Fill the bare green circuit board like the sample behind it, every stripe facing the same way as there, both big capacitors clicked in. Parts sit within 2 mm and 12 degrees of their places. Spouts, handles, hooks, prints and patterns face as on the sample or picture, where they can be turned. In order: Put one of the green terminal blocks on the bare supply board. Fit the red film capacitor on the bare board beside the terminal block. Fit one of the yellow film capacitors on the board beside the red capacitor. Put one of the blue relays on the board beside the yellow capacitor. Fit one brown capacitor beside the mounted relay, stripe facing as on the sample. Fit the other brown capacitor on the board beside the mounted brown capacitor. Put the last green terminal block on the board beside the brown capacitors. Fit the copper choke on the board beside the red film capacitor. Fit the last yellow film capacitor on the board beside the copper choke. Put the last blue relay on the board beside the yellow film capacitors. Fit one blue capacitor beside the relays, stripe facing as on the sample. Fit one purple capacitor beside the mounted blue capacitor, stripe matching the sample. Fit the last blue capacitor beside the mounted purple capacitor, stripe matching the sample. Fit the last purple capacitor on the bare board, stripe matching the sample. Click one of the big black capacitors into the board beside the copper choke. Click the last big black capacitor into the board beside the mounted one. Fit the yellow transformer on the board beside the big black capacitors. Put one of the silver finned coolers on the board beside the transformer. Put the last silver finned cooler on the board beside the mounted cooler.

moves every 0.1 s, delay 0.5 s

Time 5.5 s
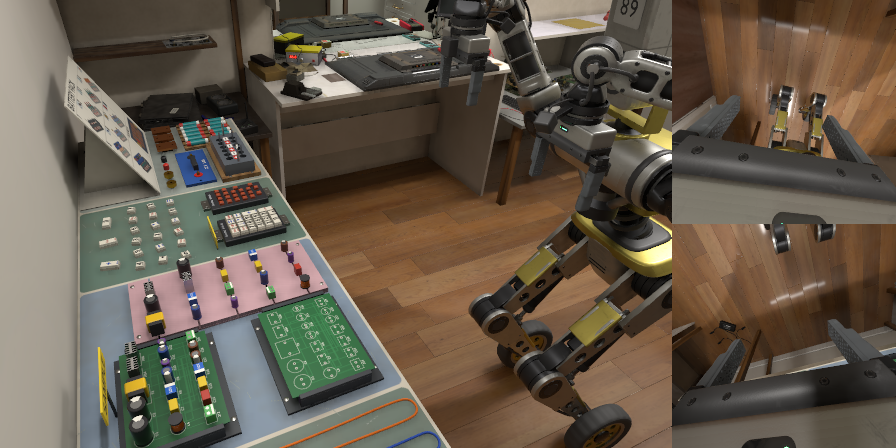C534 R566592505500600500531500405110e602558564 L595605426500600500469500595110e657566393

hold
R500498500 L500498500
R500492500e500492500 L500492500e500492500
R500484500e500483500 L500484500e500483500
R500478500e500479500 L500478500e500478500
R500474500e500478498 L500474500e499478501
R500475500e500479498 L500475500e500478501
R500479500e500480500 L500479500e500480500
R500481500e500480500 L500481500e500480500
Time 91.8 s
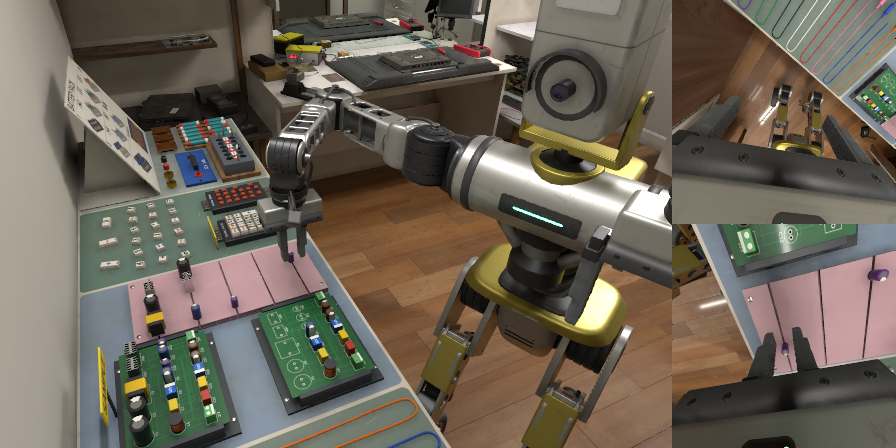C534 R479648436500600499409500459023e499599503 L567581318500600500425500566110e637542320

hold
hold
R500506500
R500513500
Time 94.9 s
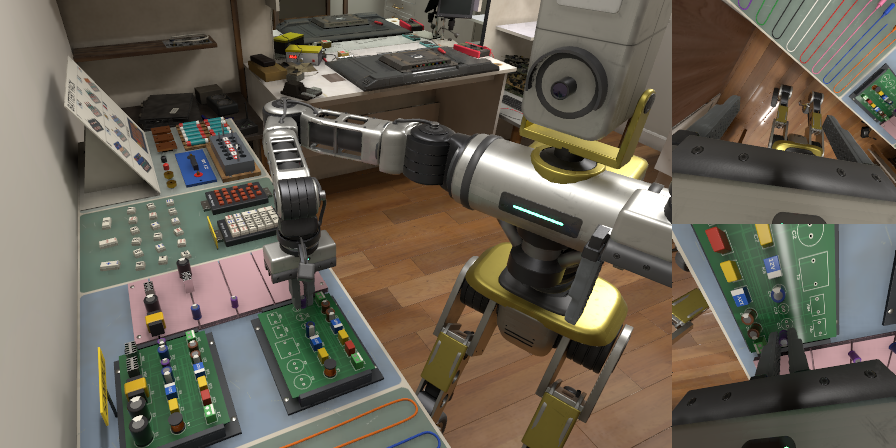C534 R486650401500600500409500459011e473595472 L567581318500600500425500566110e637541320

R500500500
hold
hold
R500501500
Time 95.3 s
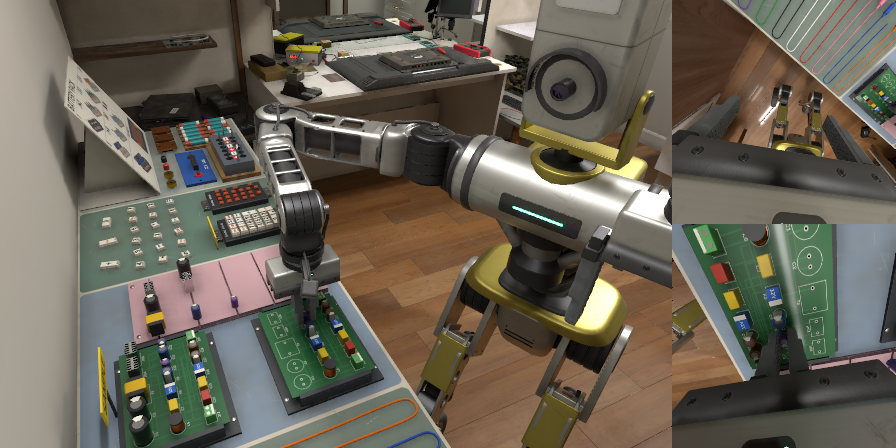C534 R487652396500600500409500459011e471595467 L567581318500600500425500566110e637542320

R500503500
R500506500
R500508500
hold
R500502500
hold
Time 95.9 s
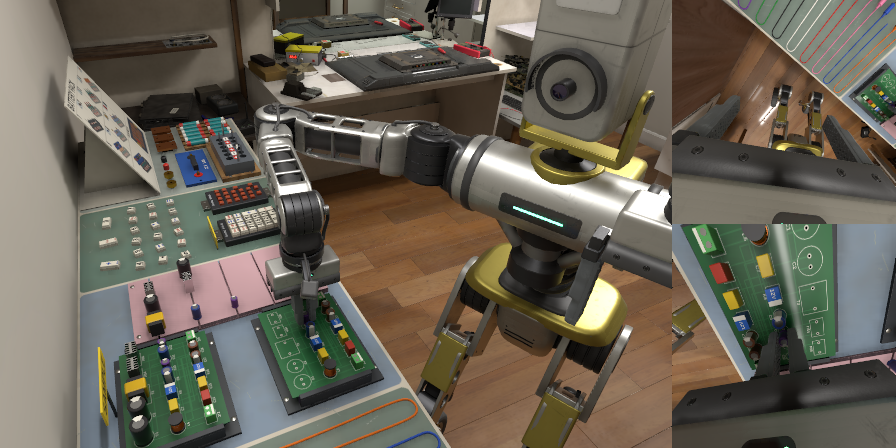C534 R487653396500600500409500459011e472595467 L567581318500600500425500566110e637542320

R500501500
R500501500500500500510
R500501500500500500509
hold
hold
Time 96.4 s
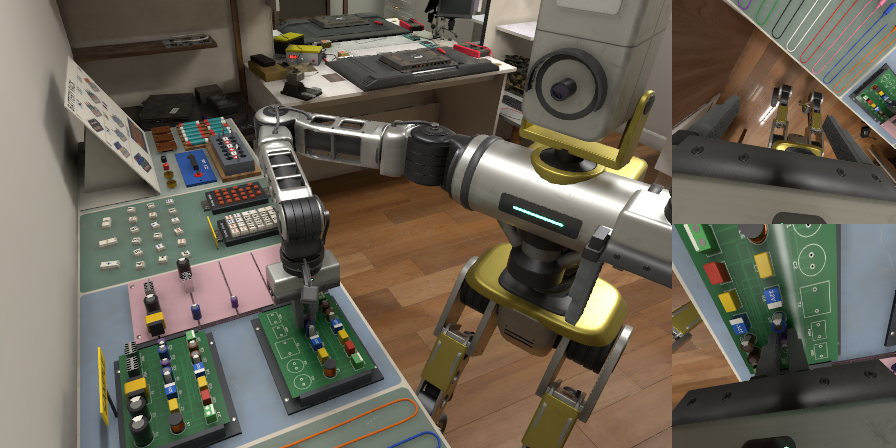C534 R487655396500600500409500459011e471596467 L567581318500600500425500566110e637542320

R500498500
R499489500
R496479500
R483475503
R469477505500500500504
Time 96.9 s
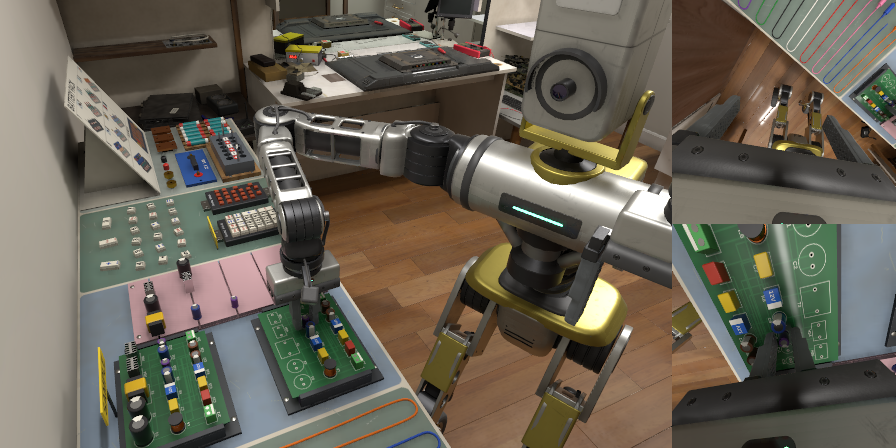C534 R487655396500600500409500459020e471596467 L567581318500600500425500566110e637542320

R459485506
R454494507500500500504
R453499508
R453502508
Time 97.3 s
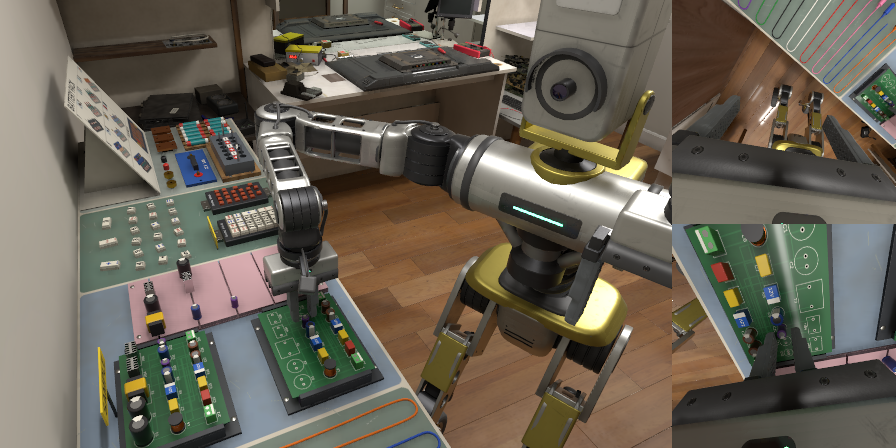C534 R485649396500600500409500459020e472595467 L567581318500600500425500566110e637542320

R453504507
R453505506
R456508506
R462510506
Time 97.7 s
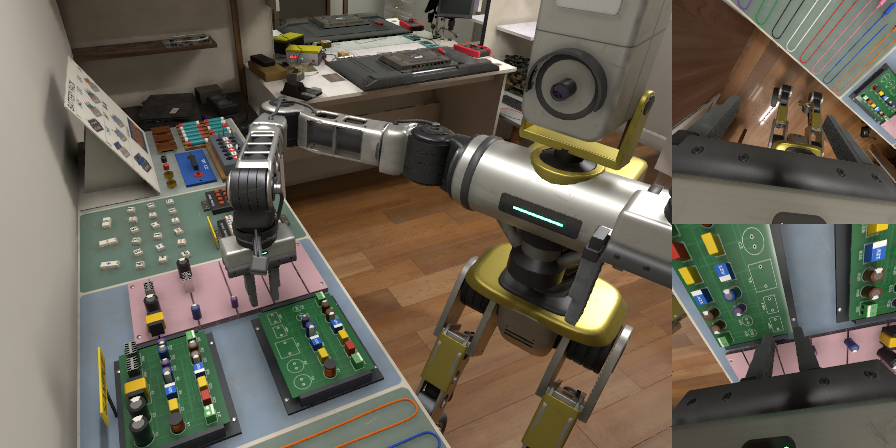C534 R467643399500600500409500459026e473594471 L567581318500600500425500566110e637542320

R476512504
R489513502e499499497 Le500500501
R496509500
R499503499
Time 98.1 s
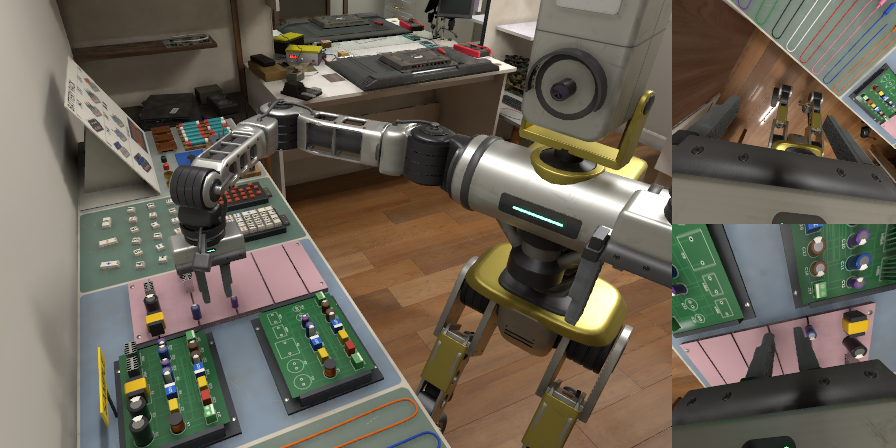C534 R446645402501600500409500459026e473595470 L567581318500600500425500566110e637542320

hold
hold
hold
R500507500
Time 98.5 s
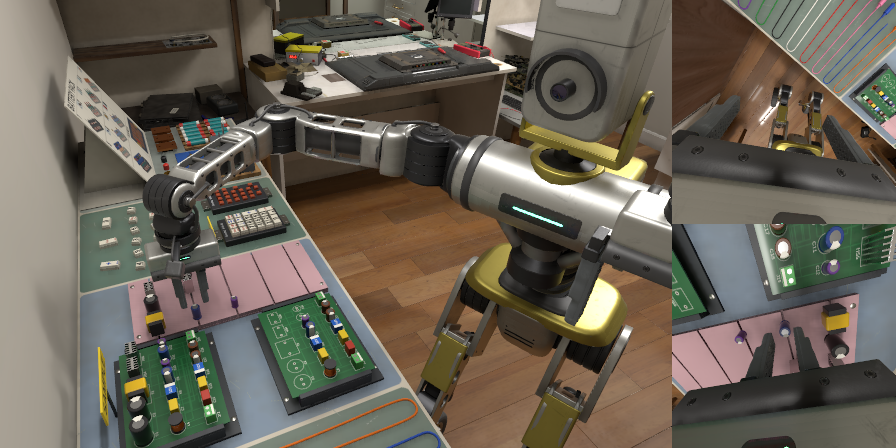C534 R437650404500600500409500459026e472595467 L567581318500600500425500566110e637542320

R500513500
R500514500
R500511500
R500506500
hold
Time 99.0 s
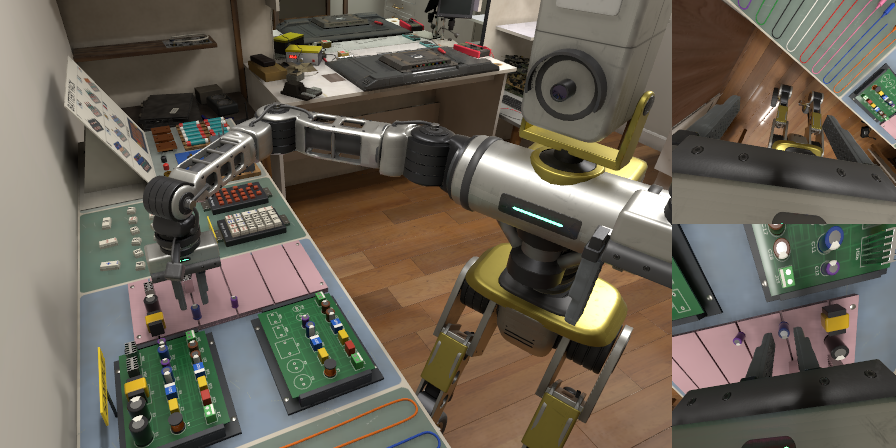C534 R437651404500600500409500459026e472595467 L567581318500600500425500566110e637542320

hold
R500500500500500500474
hold
hold
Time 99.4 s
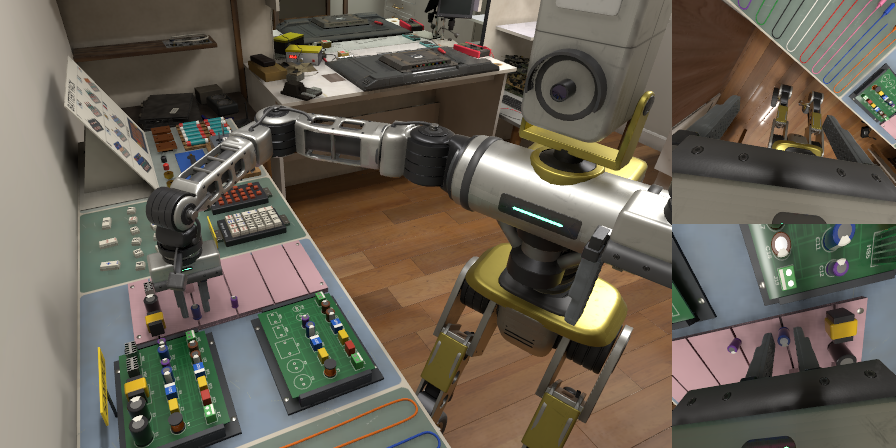C534 R437656404500600500409500459026e472596467 L567581318500600500425500566110e637542321

hold
hold
hold
R507491500
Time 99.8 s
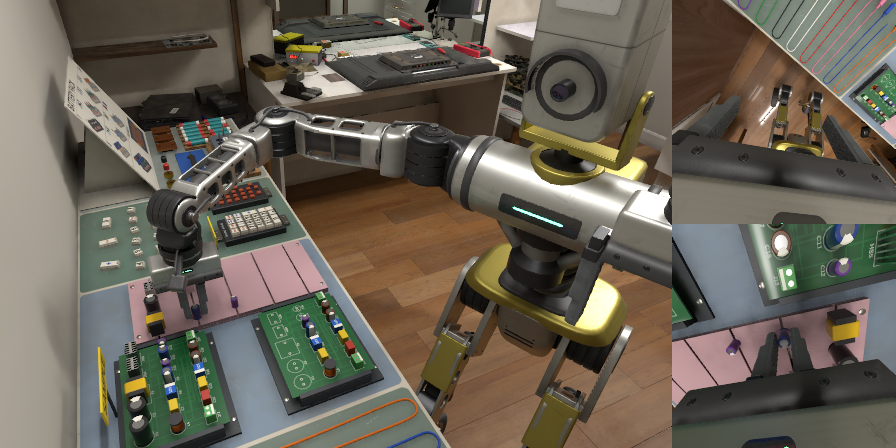C534 R437657404500600500409500459015e472596467 L567581318500600500425500566110e637542321

R515483499
R531484499
R542488498
R548493498
R549495498501500499500
R549496497
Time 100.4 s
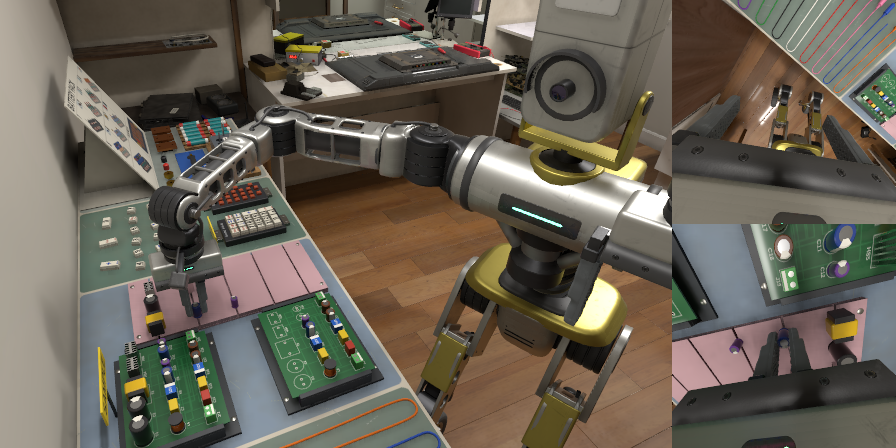C534 R439654403500600500409499459014e472596468 L567581318500600500425500566110e637542321

R549497497
R547499498
R542501498
R529505498
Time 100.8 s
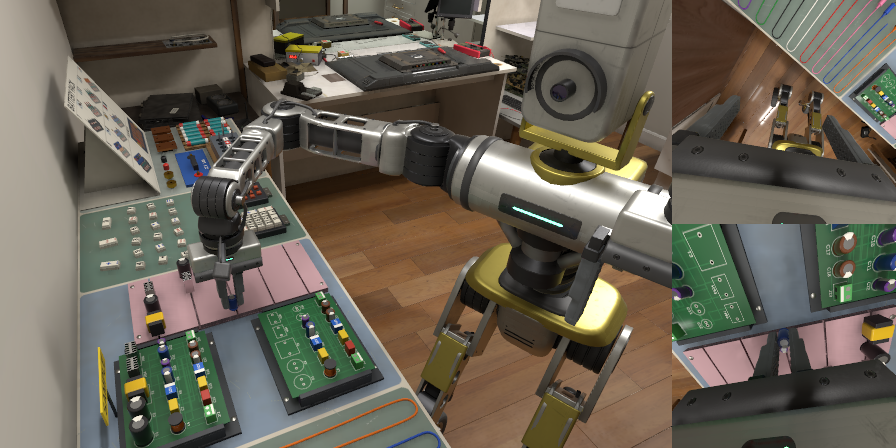C534 R457650403499600500409499459014e474595473 L567581318500600500425500566110e637542320

R516508499
R507507499
R503503499
hold
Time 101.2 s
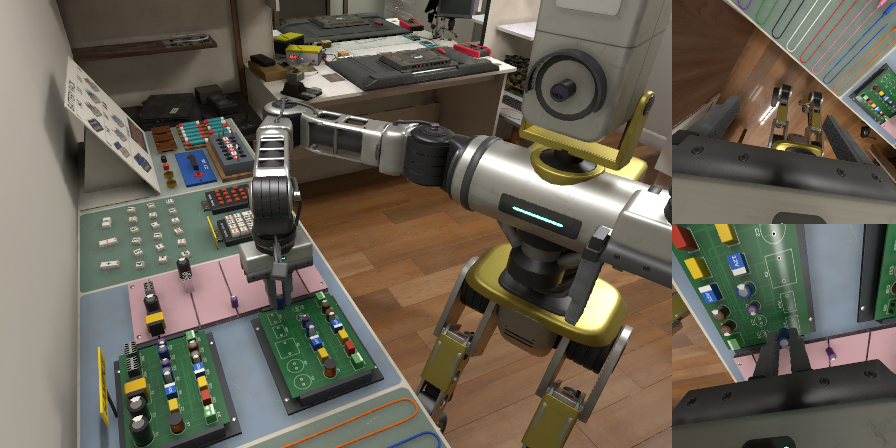C534 R478648402500600500409500459014e474595474 L567581318500600500425500566110e637542321

hold
hold
R499502500
R499503500
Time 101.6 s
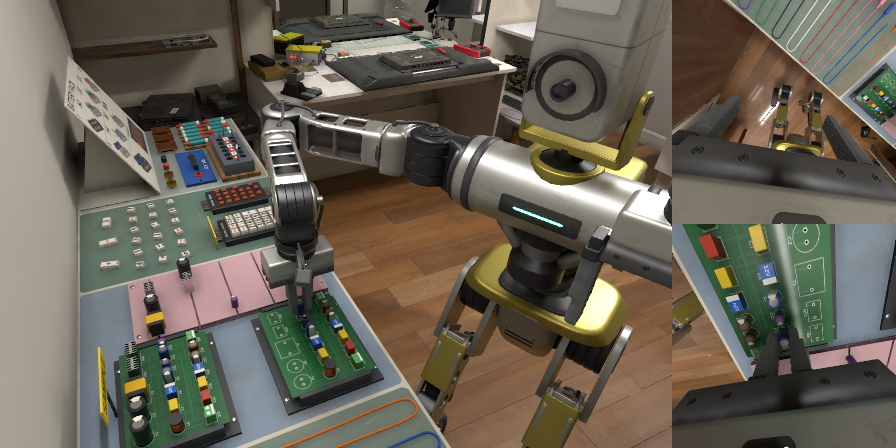C534 R485651401500600500409500459014e474596472 L567581318500600500425500566110e637542321

R500506500
R500507500
R500505500
hold
hold
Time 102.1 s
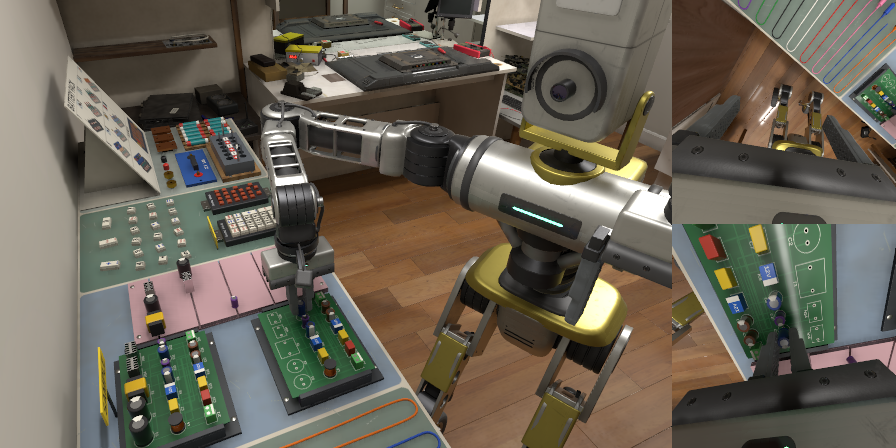C534 R485652401500600500409500459014e474596472 L567581318500600500425500566110e637542321

R500501500500500500510
R500501500500500500509
hold
hold
R500498500
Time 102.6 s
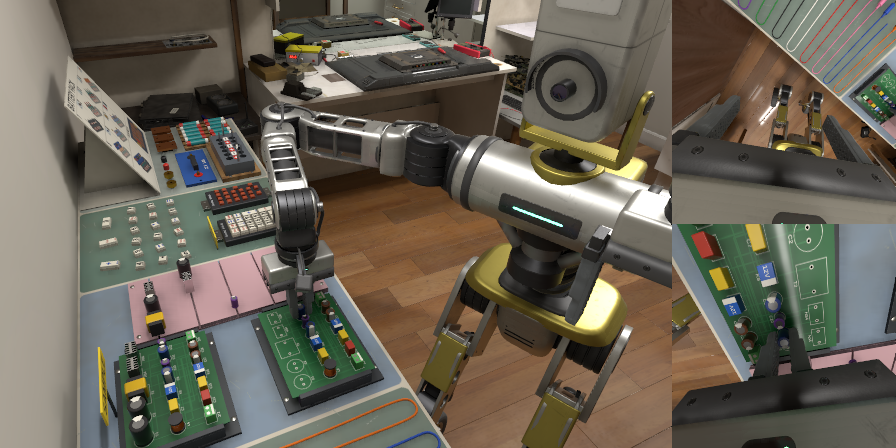C534 R485654401500600500409500459014e474597472 L567581318500600500425500566110e637542320

R500495500
R500490500500507500500e501495501
R499486500500519500500e501493501
R496484501500532500500
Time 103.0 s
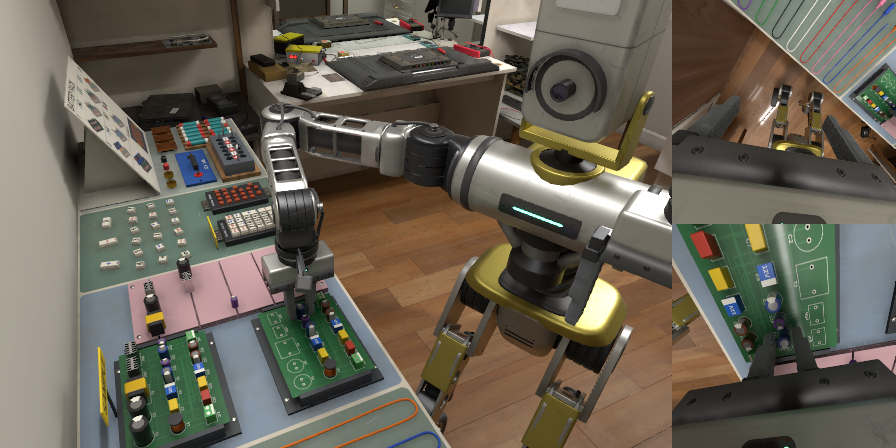C534 R485654401500600500409500459023e474597472 L567581318500600500425500566110e637542320

R492482503500542500500
R487485504500548500500
R482491505500550500500
R479497506500550500500
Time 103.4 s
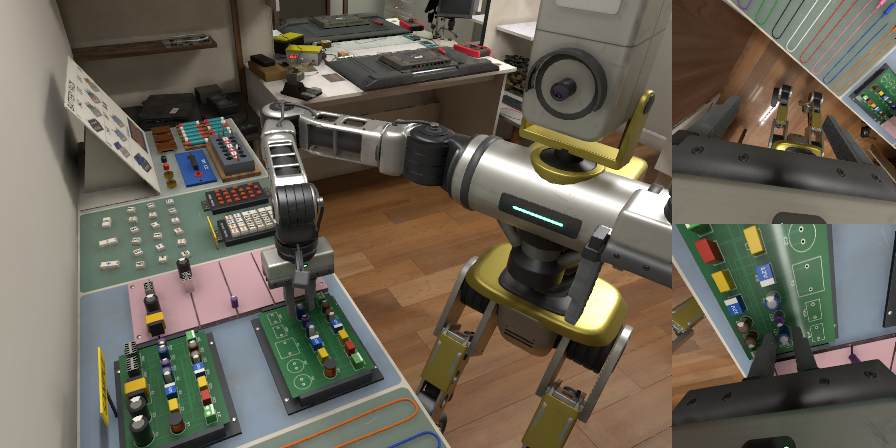C534 R485651401500600500406500467023e474596472 L567580318500600500425500566110e637541320

R478501507500550500500
R478502507501550501500
R478503507501550500500
R478504507500550500500
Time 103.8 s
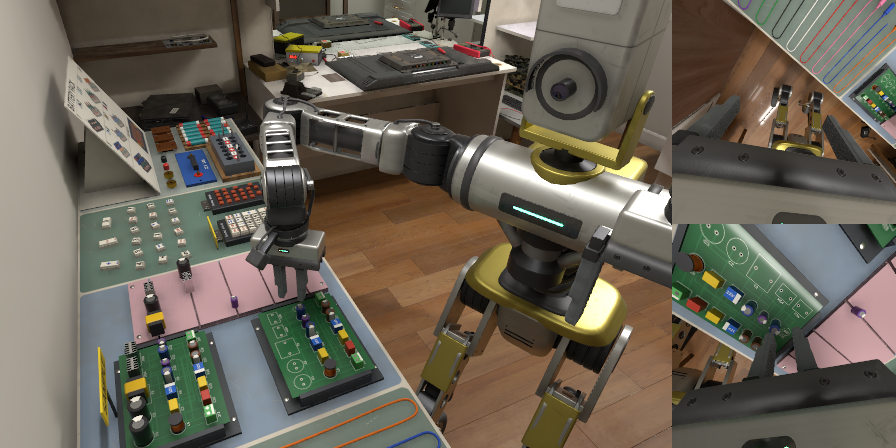C534 R480644402500600500405500531023e474594474 L567581318500600500425500566110e637541320

R478505507500550501500
R479506506500550501500
R479506506500550500500
R481507506500550500500e501498502 Le500500501
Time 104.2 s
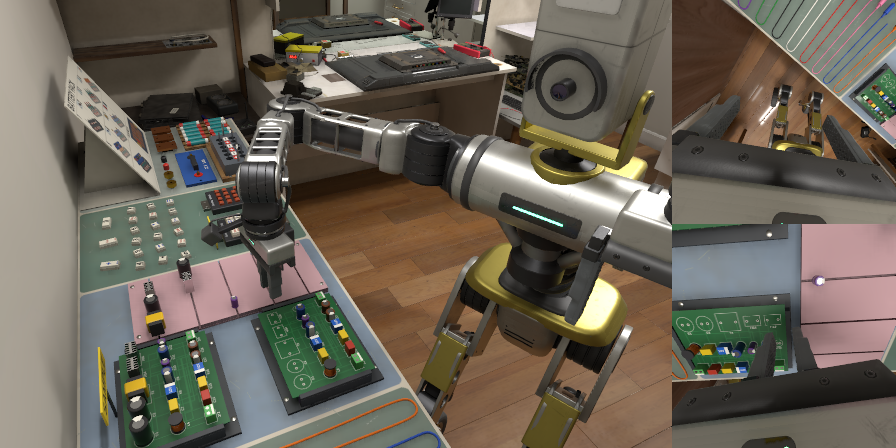C534 R471644405500600500453500588023e476595477 L567581318500600500425500566110e637541320

R483507505500550500500e501497501
R487506504500546500500
R491508504500538500500
R494508502500525501500
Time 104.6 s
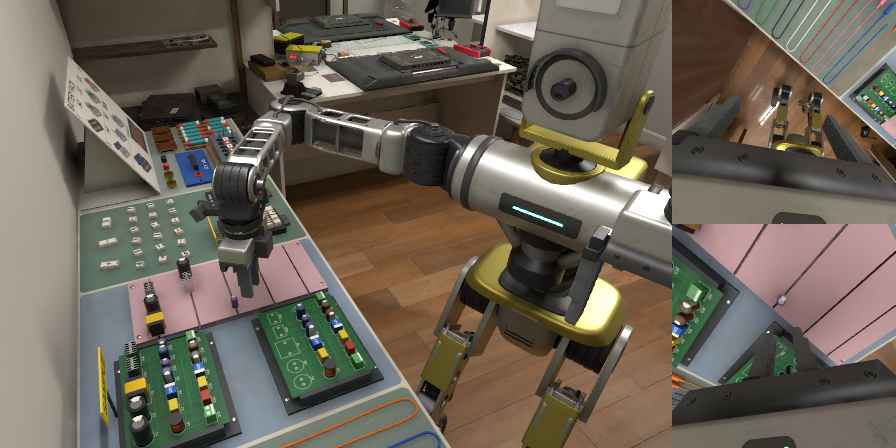C534 R461647408500600500527500596023e477596479 L567581318500600500425500566110e637541320

R497505500500511501500
R500503500
R500502500
hold
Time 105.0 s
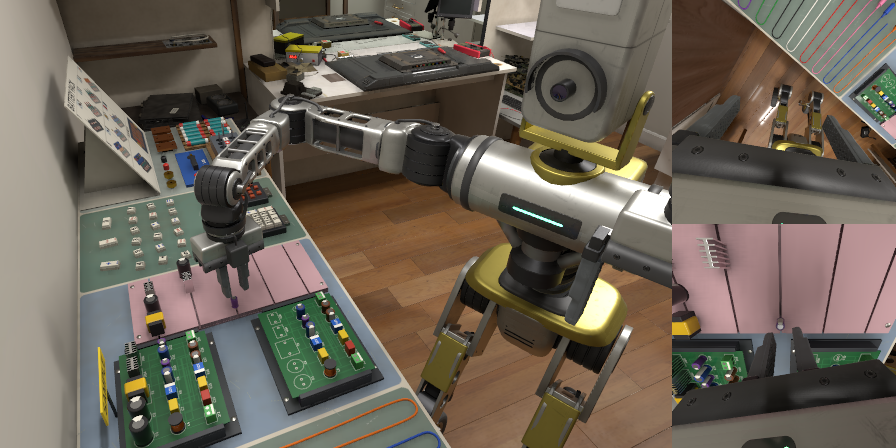C534 R454650411501600500584500555023e477595479 L567581318500600500425500566110e637541321

R500501500
hold
hold
hold
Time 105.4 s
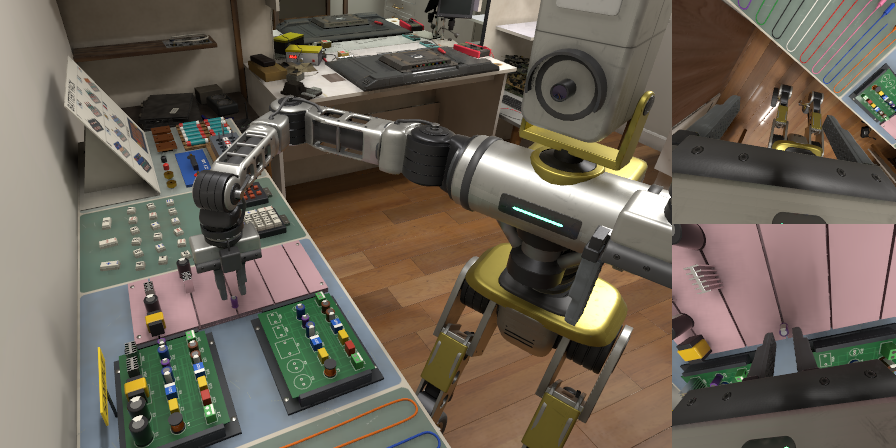C534 R453652411500600500591500540023e477596479 L567581318500600500425500566110e637541321

R500506500
R500513500
R500514500
R500511500
hold
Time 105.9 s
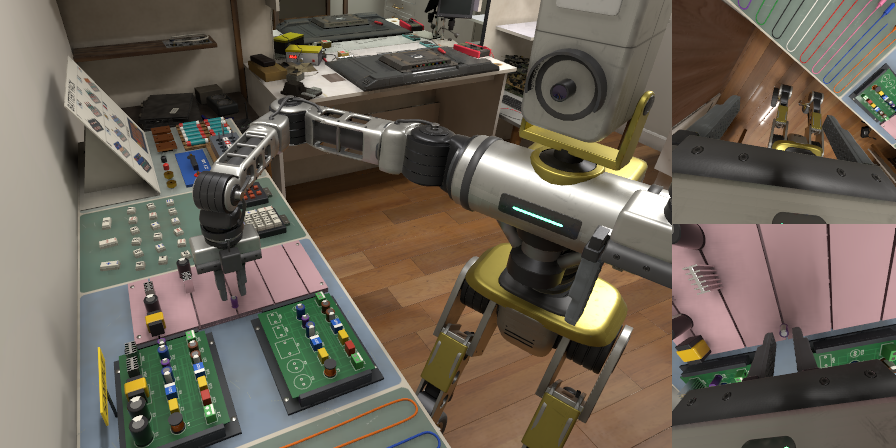C534 R453652411500600500591500541023e477596479 L567581318500600500425500566110e637541321

hold
R500500500
R500500500500500500477
hold
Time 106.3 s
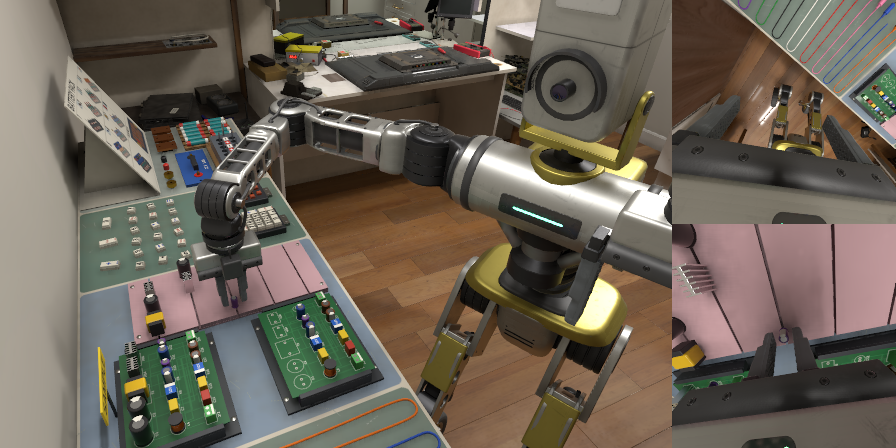C534 R453656411500600500591500541023e477597479 L567581318500600500425500566110e637541321

hold
hold
hold
hold
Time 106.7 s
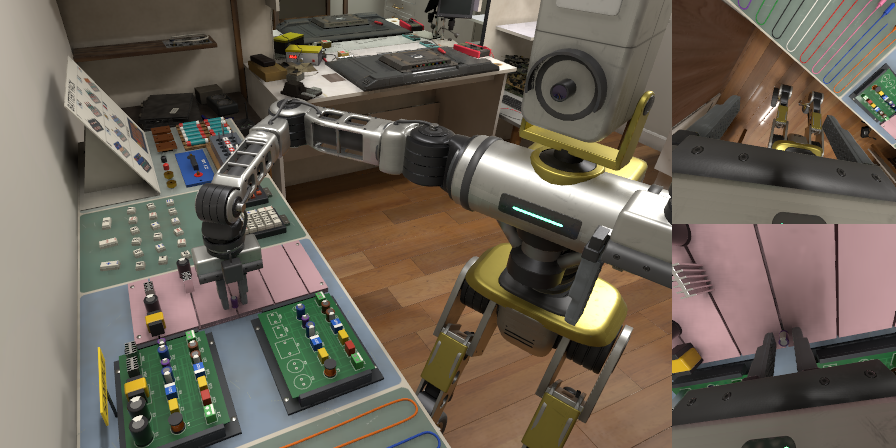C534 R453658411500600500591500541023e477597479 L567581318500600500425500566110e637541321

R500497500
R500494500500498500500
R502492500500487500500
R505490499500475500500
R510490498500463500500
R515492498500454500500
R518494498501450500500
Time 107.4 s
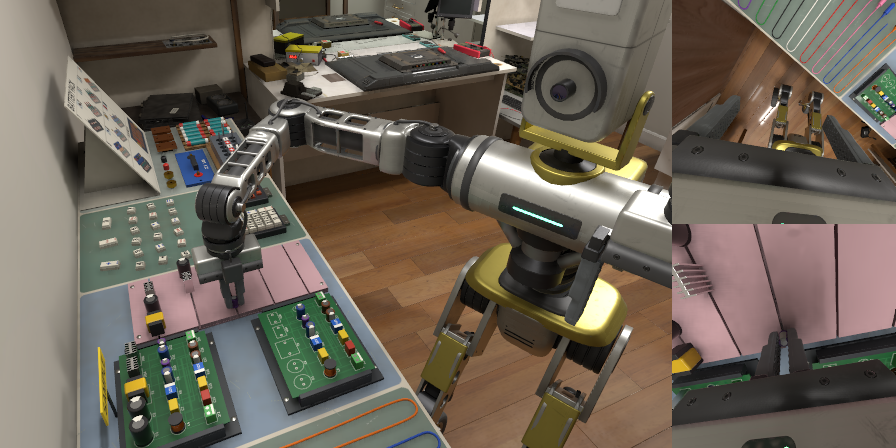C534 R453657411500600500591500541011e477597479 L567581318500600500425500566110e637541321

R518495497501450499500
R519496497500450499500
R520497497500450500500
R519497497500450500500
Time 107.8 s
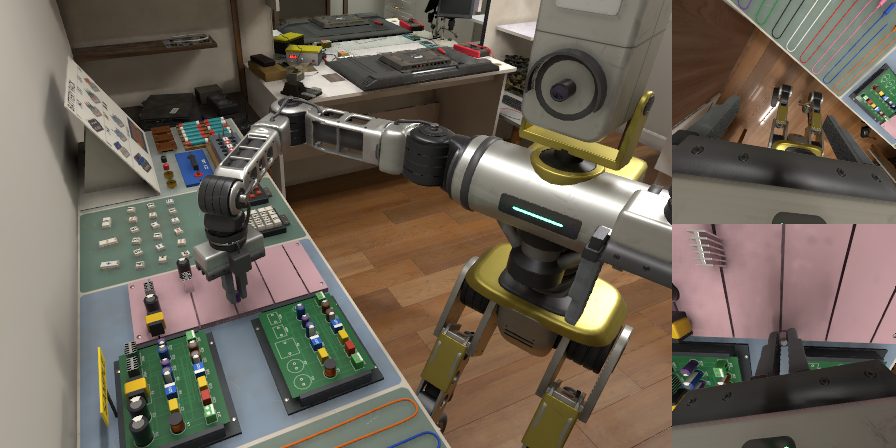C534 R455653410500600500571501570011e477596480 L567581318500600500425500566110e637541321

R519498497500450499500
R519498497500450499500e500496500 Le500500500
R519498497500450500500
R518498497499450500500
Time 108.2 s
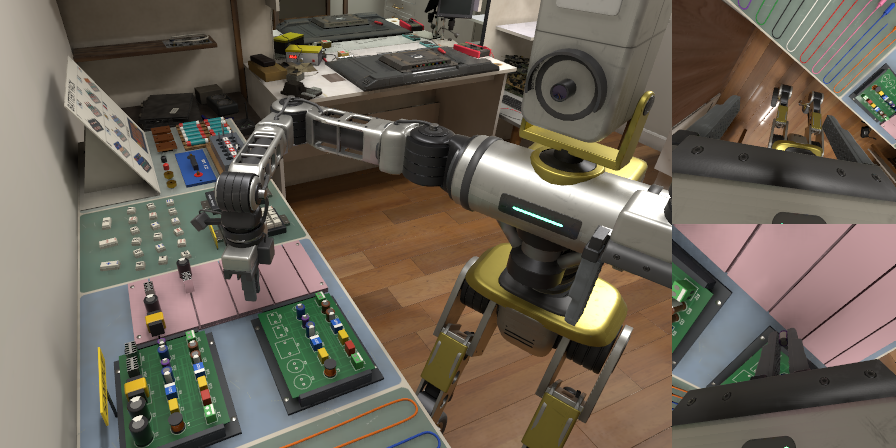C534 R464651409500600500503500600011e478596480 L567581318500600500425500566110e637541321

R517500498500450499500
R515501498500450499500
R513502498500451500500
R509504498500458500500
